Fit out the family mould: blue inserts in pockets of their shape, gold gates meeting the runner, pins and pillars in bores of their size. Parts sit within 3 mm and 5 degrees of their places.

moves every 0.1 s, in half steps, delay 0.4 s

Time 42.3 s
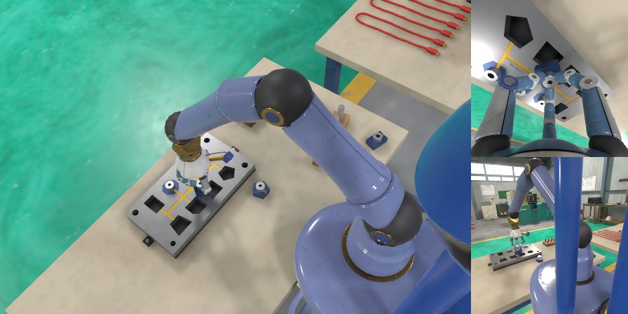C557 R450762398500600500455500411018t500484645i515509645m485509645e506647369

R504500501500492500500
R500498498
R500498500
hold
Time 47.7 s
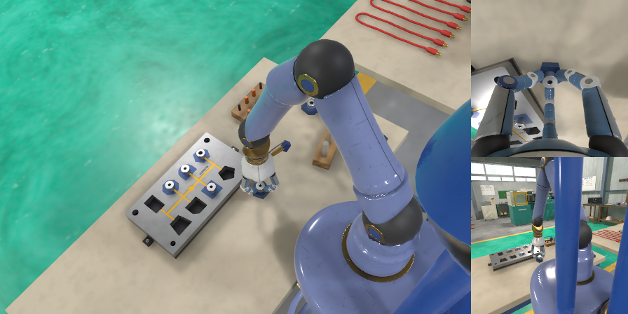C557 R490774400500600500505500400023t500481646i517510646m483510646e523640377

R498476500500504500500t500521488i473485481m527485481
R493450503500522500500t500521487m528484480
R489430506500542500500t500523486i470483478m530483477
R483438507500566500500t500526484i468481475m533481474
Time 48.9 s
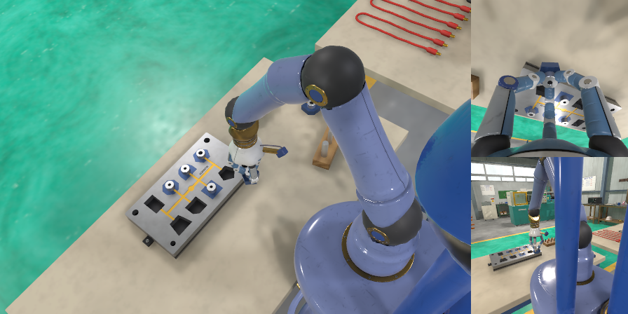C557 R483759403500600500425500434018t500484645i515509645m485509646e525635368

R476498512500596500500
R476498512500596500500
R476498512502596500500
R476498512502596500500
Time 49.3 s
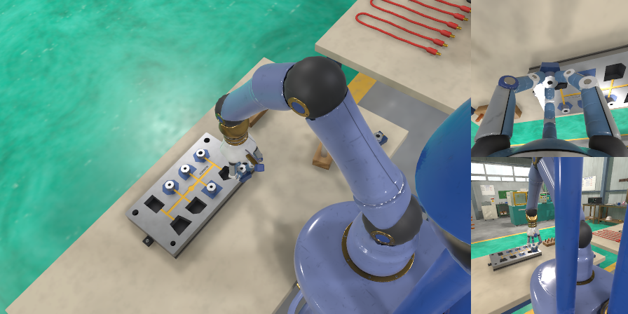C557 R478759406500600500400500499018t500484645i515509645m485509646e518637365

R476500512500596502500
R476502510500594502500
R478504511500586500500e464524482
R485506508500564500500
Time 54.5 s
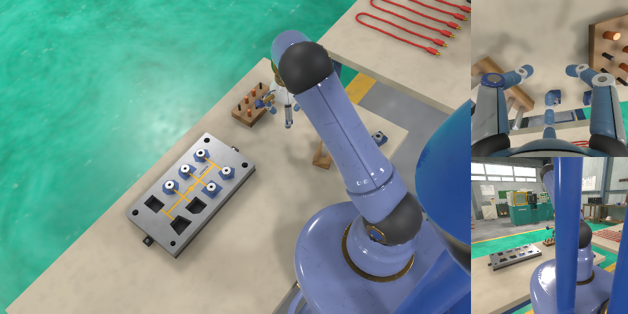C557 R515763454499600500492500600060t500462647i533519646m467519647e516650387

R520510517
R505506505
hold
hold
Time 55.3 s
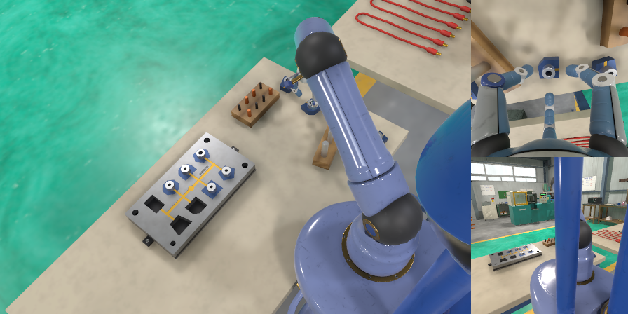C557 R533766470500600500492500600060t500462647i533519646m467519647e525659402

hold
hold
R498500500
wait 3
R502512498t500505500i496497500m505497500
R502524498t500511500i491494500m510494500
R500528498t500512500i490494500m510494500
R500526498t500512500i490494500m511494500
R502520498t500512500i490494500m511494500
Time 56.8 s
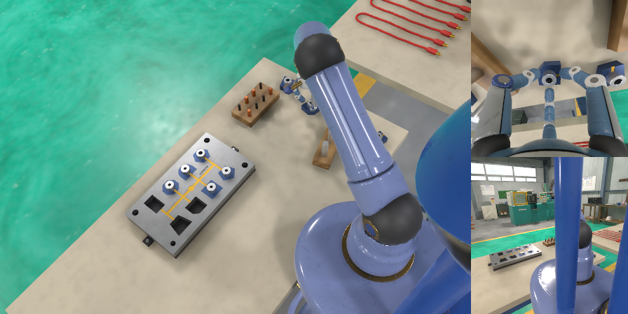C557 R533773470500600500492500600034t500476647i522513647m478513647e525661404

Rt500511495i486492493m516491491
R500492498t500524485i471483478m531482476
R495478493t500527482i467481473m534480472
R479448478500498500500
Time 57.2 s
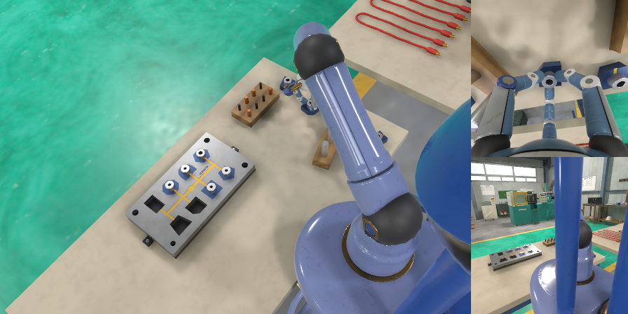C557 R533773470500600500492500600022t500481646i516509646m483510646e525662405

R458424459t500528481i465481470m534478470
R432420432500496500500
R413434413500494500500t500527482i464481469e470442412
R404460404498492500500
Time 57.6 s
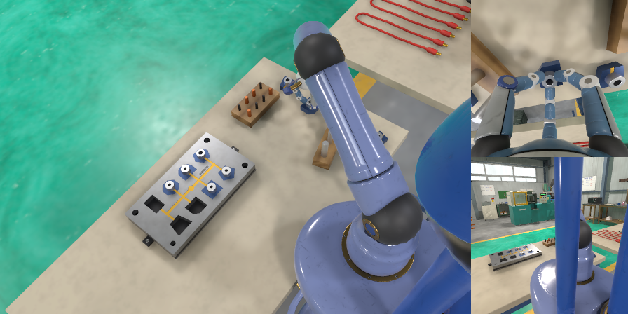C557 R532770469500600500492500600018t500483645i516508645m486510645e525661404

R402482403498492500500
R400494403498492500500
R400498401498494500500
R402498401498494500500
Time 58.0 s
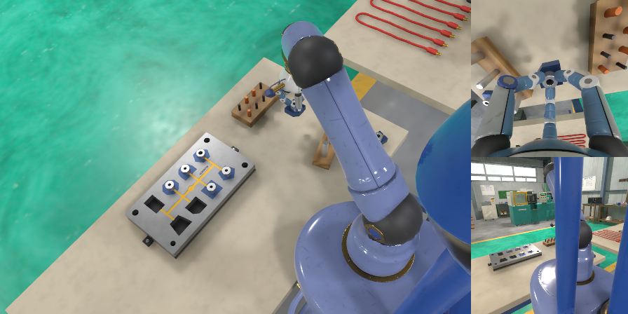C557 R516756454500600501488499599018t500484644i516508645m486510645e520648389

R402498401500492500500
R402498403500492500500i464482469m533477470
R402498403498492500500
R402498403498494502500e470504447
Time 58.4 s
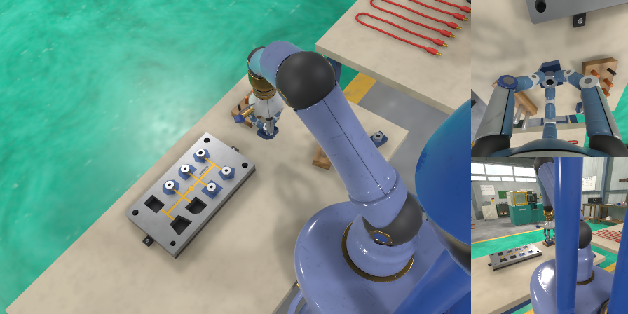C557 R495755434500600500483500599018t500484644i516508645m486510645e515643374

R402498403500494502500
R402500403500492502500
R406502406500492500500
R416510418498494500500
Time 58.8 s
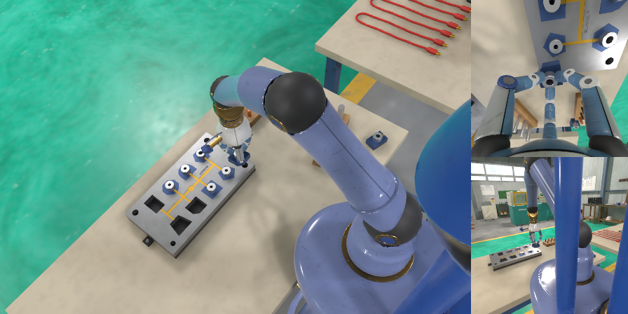C557 R474755413501600500478500597018t500484644i515508645m485510645e510641362

R432516432498496502500
R458520459500496502500
R483520481
R495514495
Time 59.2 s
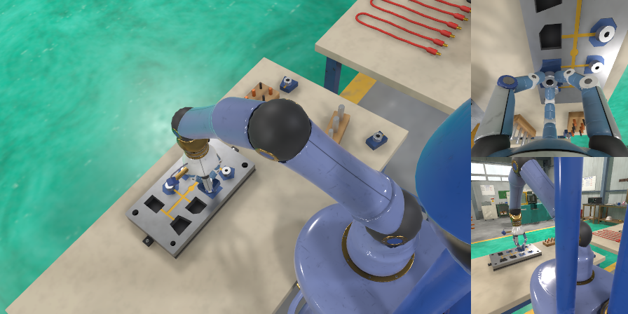C557 R453756393501600501473500596018t500484644i515508644m485510645e503644351

R500506502
hold
R502498500m533477471
hold
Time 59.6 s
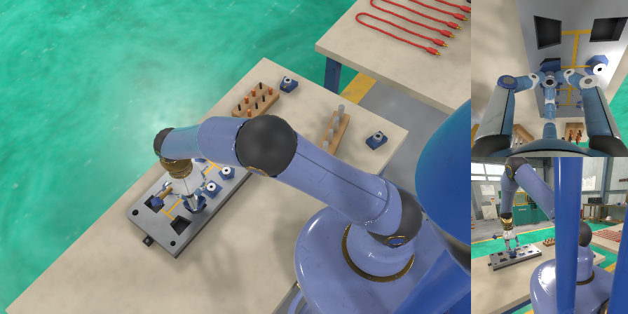C557 R445761385500600500471500596018t500484644i515508644m485509645e498648347

hold
hold
R500502500500510502500
R500506500501520504500
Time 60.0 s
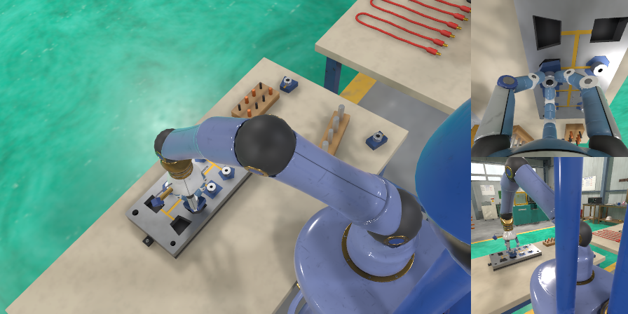C557 R445761386500600500471500596018t500484644i515509644m485509645e497649347

R500508498501520504500
R500508498502512502500
R500508500
R500506500500502500500
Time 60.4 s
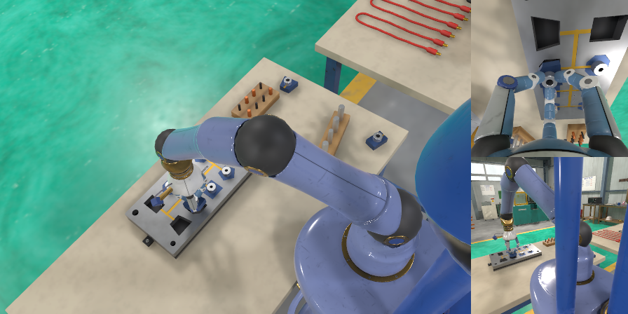C557 R445762386499600500475500597018t500484644i515509644m485509645e497649347

R500506500
R500506500
R500510500
R500514500
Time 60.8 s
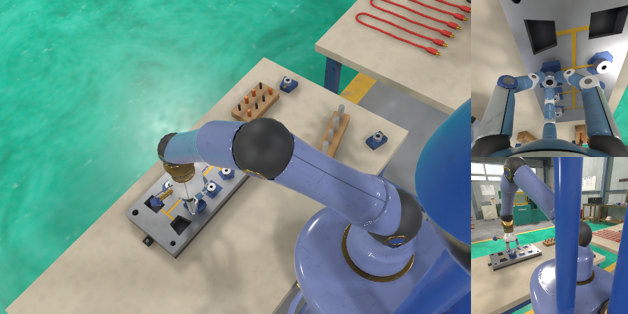C557 R445764385498600501483498598018t500484644i515509644m485509645e496649346

R500516500
R500514498
R500510498
R500506500
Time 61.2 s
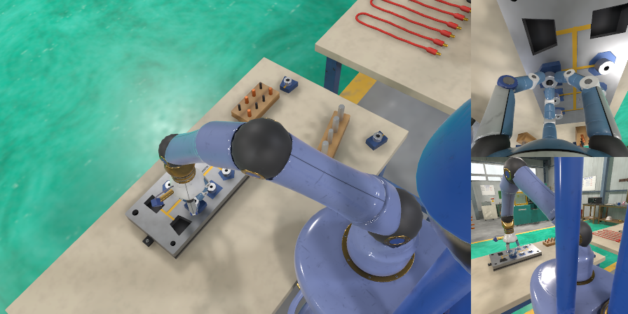C557 R445766386498600501483499599018t500484644i514509644m485509645e495650347

hold
hold
hold
R498500498t500514492i480489487m519486488
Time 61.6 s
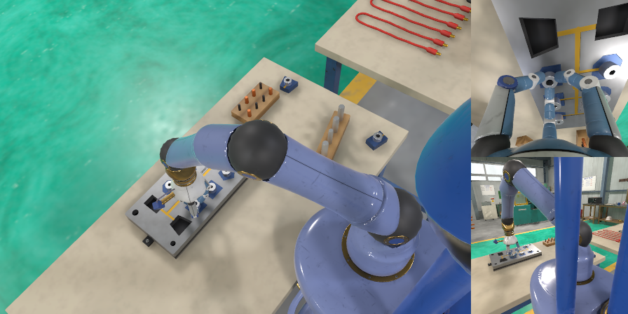C557 R445769386498600501483499599018t500484644i514509644m485509645e494652347

Rt500501500i499500500m501500500
Rt500499500i501500500m499500500
R500498498t500499500i501501500m499500500
R500488500t500498499i501501499m499500499
R502476502t500497499i502501499m499500499
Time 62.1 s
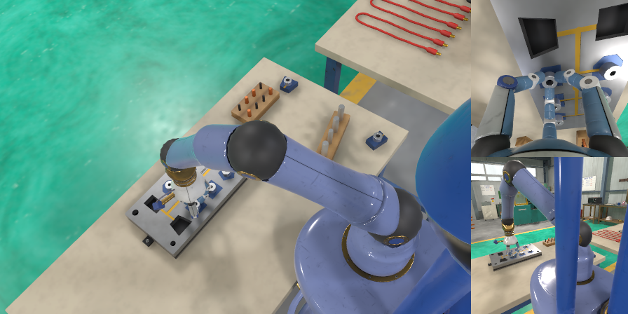C557 R445770386498600501483499599020t500483644i515509645m484510645e494652347

R507460509500498500500t500489501i509504501m492504500
R515452523500494500500t500484502i514507502m487508501
R534466552500484500500t500485502i514507502m487507501
R553484584500474498500
R564496605500466498500t500495501e519496560
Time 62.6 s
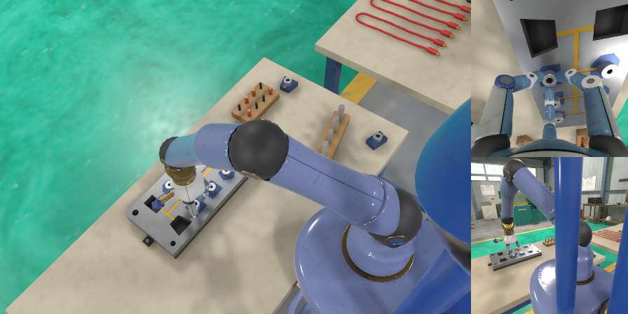C557 R445767386498600501483499599024t500481644i517511644m482511645e495651347

R571500615500462498500e520500566
R574500619500462498500i501501500e523502573
R576498622500462500500e524506575
R576500620500462500500e526510575
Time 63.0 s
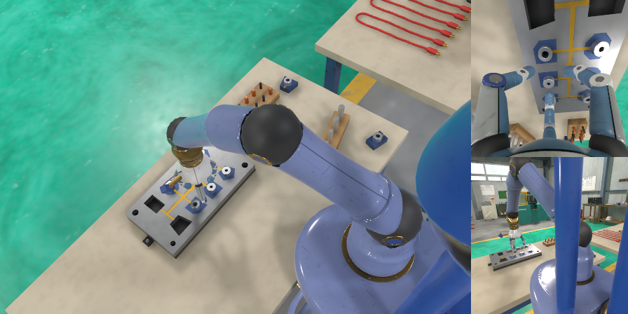C557 R452760396498600501472498596055t500464646i531517646m469518646e500646352

R574500617500462498500
R574500619502464498500
R574500619502464500500
R574500619502462500500
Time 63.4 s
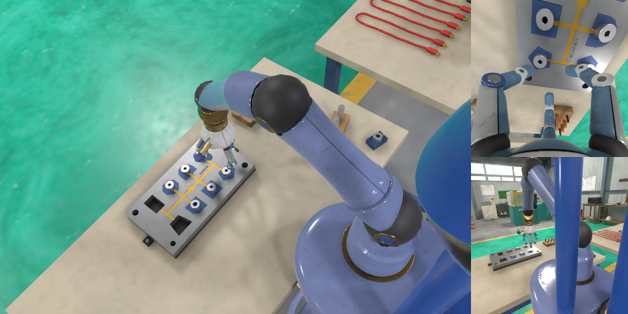C557 R468760421498600500447499585059t500462647i532519646m468518646e505647368

R576500620500462498500
R574500619500462498500
R574500619502462500500
R574502619502462500500
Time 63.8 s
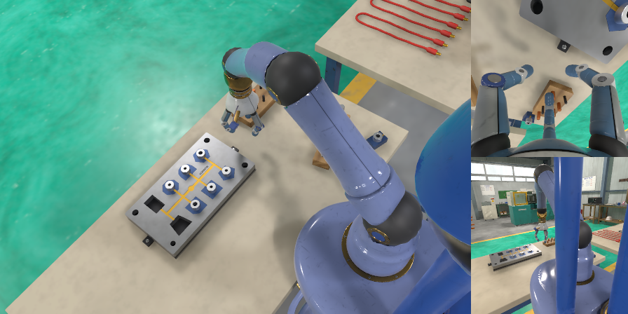C557 R484760446499600500426499567059t500462647i533519646m468518646e512651384

R573504615502464500500
R564514603502468500500
R551520585502474500500
R532524552502484500500
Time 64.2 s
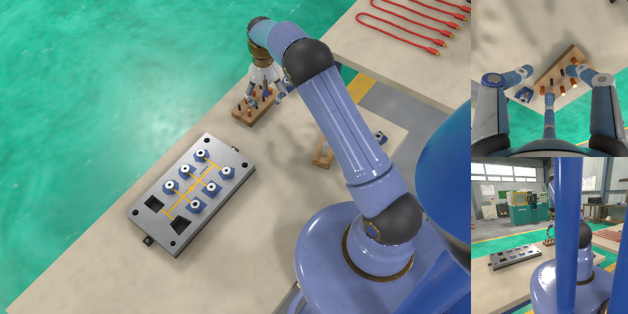C557 R500760471500600499410500544059t500462647i533519646m468518646e520661401

R512522524502492500500
R501516506
R498508502
hold
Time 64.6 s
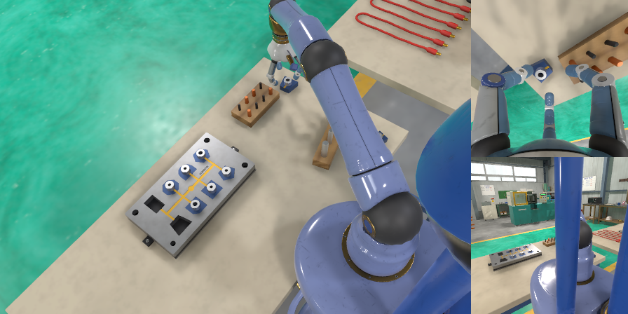C557 R514763492500600499402500522059t500462647i533519646m468518646e530678416

R500500500
R500500500
hold
hold
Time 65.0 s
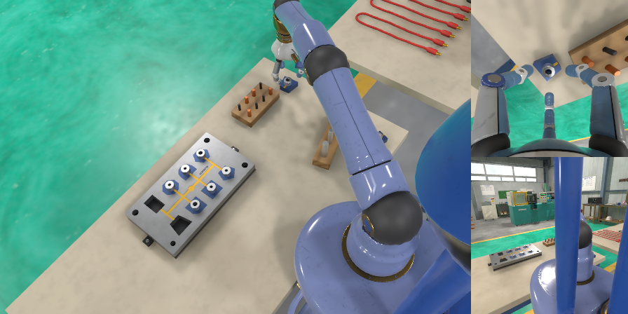C557 R516766495500600500402500518059t500462647i533519646m468518646e531683418

R502512498t500506500i496497500m504498500
R505524497t500512500i491495500m509495500
R506530499t500512500i490494500m510495500
R504526499t500513500i490494500m510495500
R502520498t500512500i490494500m510494500
R500512498t500506500i491495500m509495500
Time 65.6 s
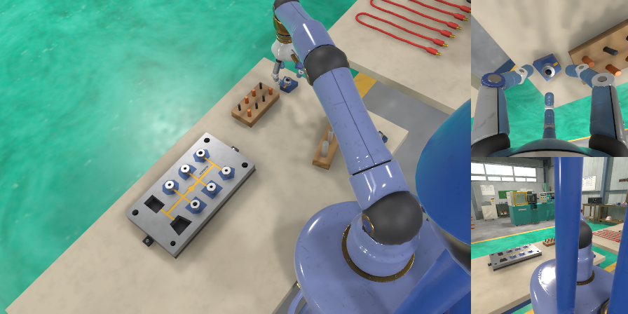C557 R516767495500600500402500518058t500463647i532519646m468518646e531683418

R500506500t500505500i496498500m504497500
Rt500501500i499500500
Rt500514494i485492492m514492492
R500498500t500523487i472484481m527485482
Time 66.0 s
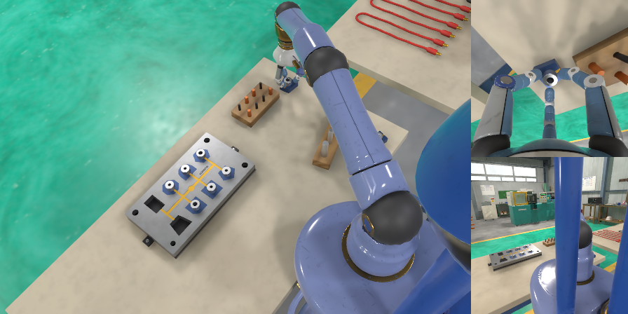C557 R517773495500600500402500518030t500479647i521512647m479512646e531685419

R500490500t500525485i470482478m529483479
R500476500t500522487i473484480m527485481
R498448498t500520488i474485482m526485482
R495420493500502500500t500520489i474486482
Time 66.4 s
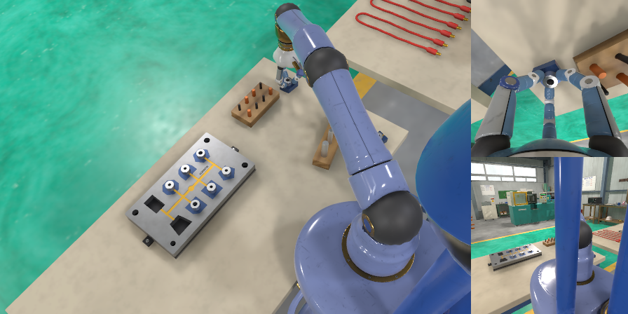C557 R517774495500600500402500518022t500483647i517510647m483510646e531686419

R482412475500510500500t500520488i472487482m527484481
R468424448500520500500e471420453
R447450416500532500500
R432476394500540500500t500521488i471487481m528483480
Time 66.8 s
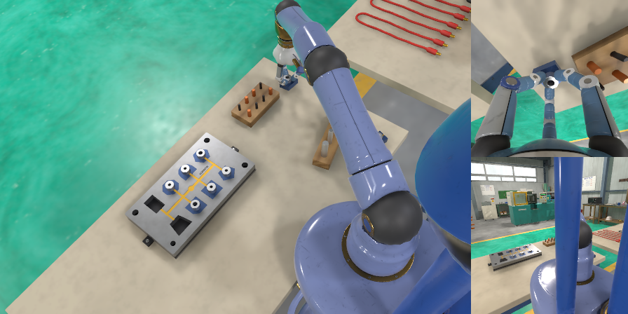C557 R517769495500600500402500518018t500485646i516507646m484510646e531683418

R424492382498544500500
R422496378498546500500
R420496378498546500500
R420496378498546500500i471488480m529483479
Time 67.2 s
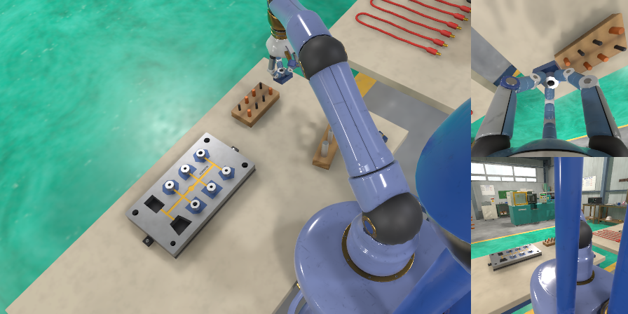C557 R510754485500600501405499531018t500485645i516507646m484510646e526667409

R422498380498546498500
R422498380498546500500
R422498380498544500500
R424496380498546500500
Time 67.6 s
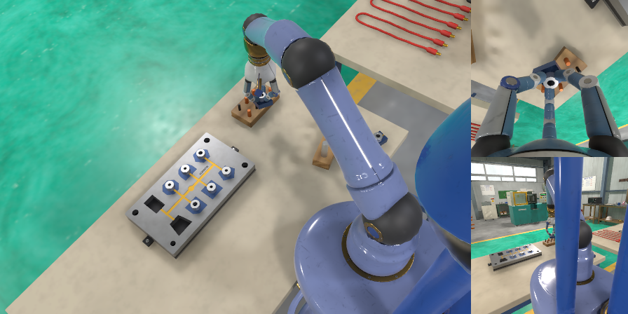C557 R493753460499600501420499560018t500485645i516508646m483509646e517653391

R422498380498546500500e468492424
R422498382498546500500e468496424
R422498380498546500500i470488480m530484478
R424498382500544500500
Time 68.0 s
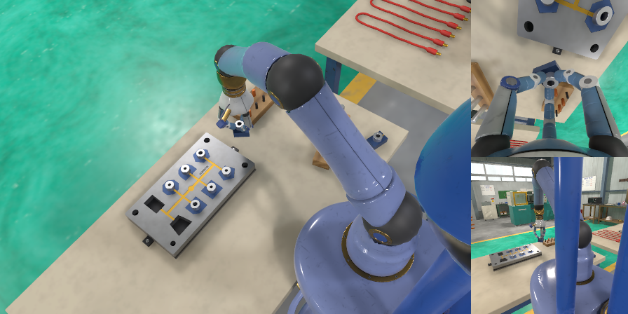C557 R476753435500600501445499583018t500485645i516508645m483509646e510646375

R424500382500544500500
R422504382500546500500
R423514384500546500500
R432524394500542502500
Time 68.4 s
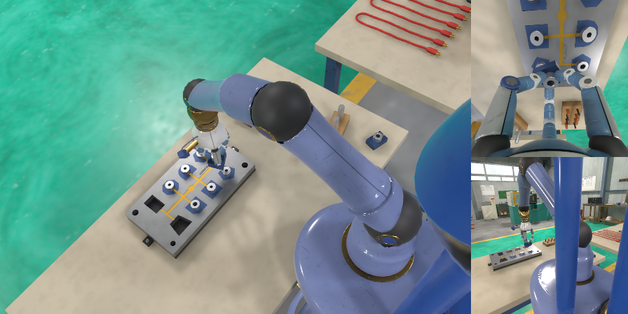C557 R459753410500600500476500597018t500485645i516508645m483509646e504645359

R448528419500532502500
R467526450500520502500
R483518477
R495510493
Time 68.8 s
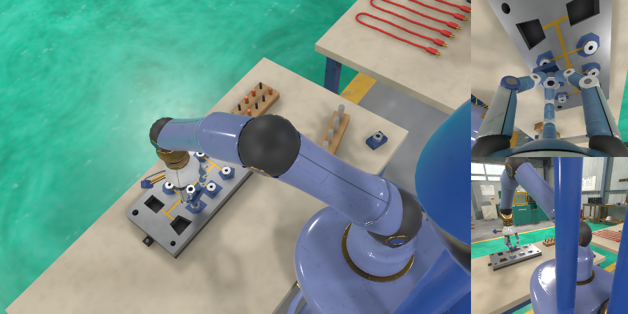C557 R443755385501600501508499600018t500485645i516508645m483509646e498648344

hold
R502498502498500500500
Ri470489480
hold
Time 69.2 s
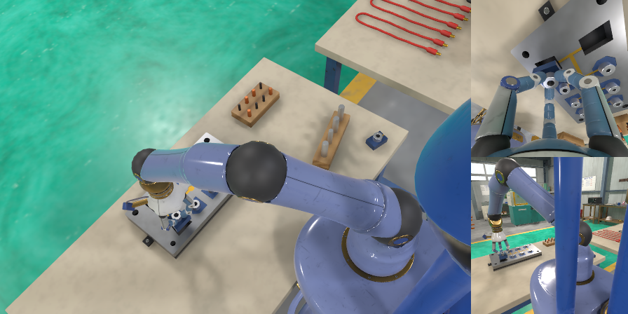C557 R434761373500600501525499597018t500485645i516508645m483509646e493653337

hold
R500502500502500500500
R498508500502498500500
R500510500
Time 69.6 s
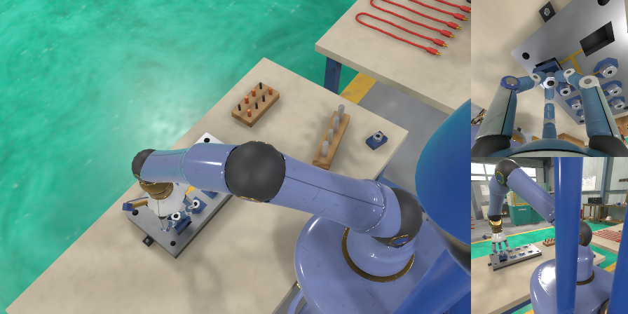C557 R434761373500600500525500597018t500485645i516509645m483509646e493653338

R500510500t500520489m531485478
R500508500
R500506500
R500506500
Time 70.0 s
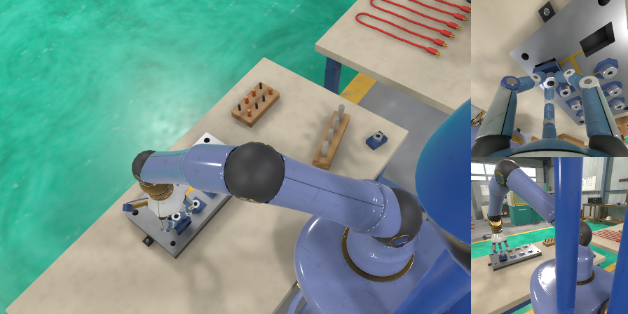C557 R434762373500600501524499597018t500486645i515509645m483509646e492654338

R502508500t500519490i471488481m531485479
R502510500
R500514500
R498518500t499517490i472489482m530486479
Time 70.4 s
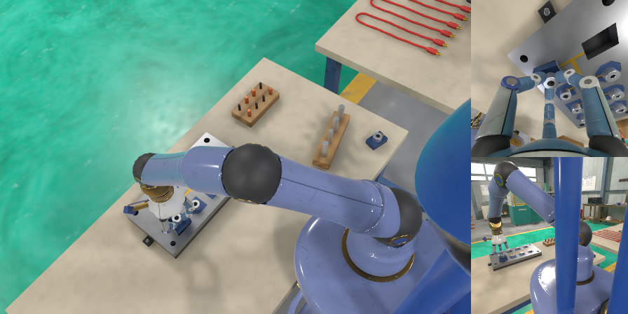C557 R434765373500600501524499597018t500486645i515509645m483510646e491655338

R500514500502500500500i473490483m529486480
R500508500t499516491i474490484m529487481
R500504500
hold
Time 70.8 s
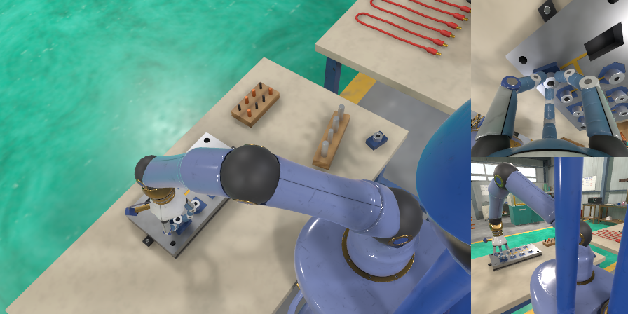C557 R434767373500600500524500597018t500486646i515509645m483510646e490656338

hold
R500502502t500512494i480492489m522489487
Rt500504498i492497497m508496496
Rt500499500i500501500m500501500
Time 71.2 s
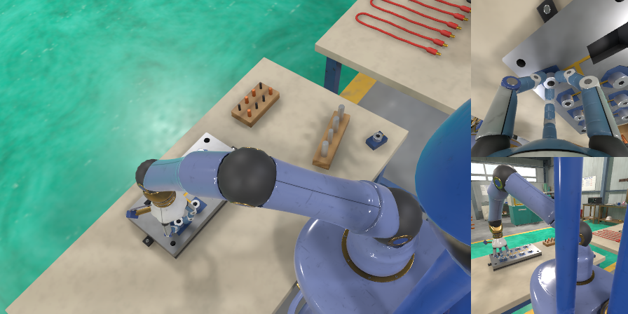C557 R434770373500600501524499597019t500486645i515509645m483510646e489657338

R500498500t500499500i501501500m499501500
R500490500t500499500i501501500m499501500
R502478502t500498500i502501500m499501500
R511450506500498500500t500493500i505503500m496503500e521476493
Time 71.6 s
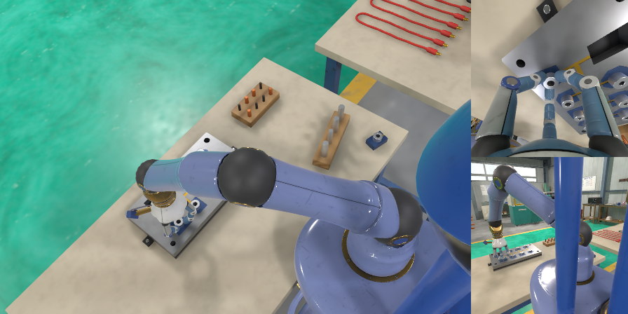C557 R434770373500600501524499597020t500485646i516509646m482510646e489657338

R524428512500494500500t500486500i510506500m491506500
R556428527498484500500t500482500i514508500m486508500
R588442546498476498500t500485500m489506500
R612466558500470498500m494503500
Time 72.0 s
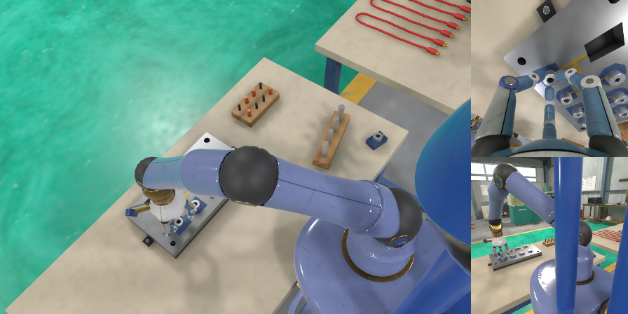C557 R434766373500600501524499597025t500482646i518510646m480512646e490656338

R626486563500466498500
R631498566500464498500
R631500566500464498500
R630500563498466498500
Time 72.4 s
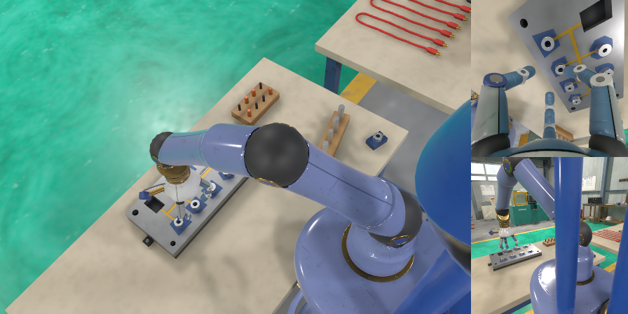C557 R448753380499600501511499599056t500464646i531518646m468519647e501645340

R630500561498466498500
R632500562500464498500
R630500559500464498500
R630502559501466496500
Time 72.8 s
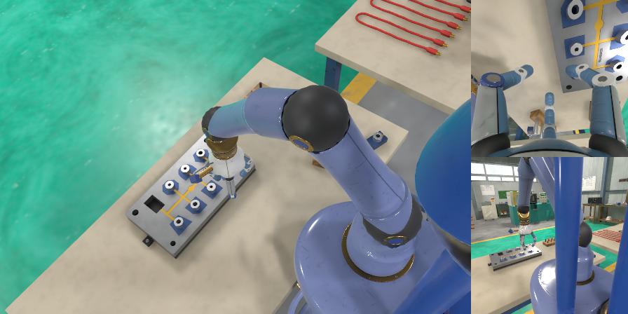C557 R475752393499600501485499599059t500462646i532519646m467519647e516635348

R632502560501466496500
R634500560500464498500
R633500558500464498500
R633502558500466498500
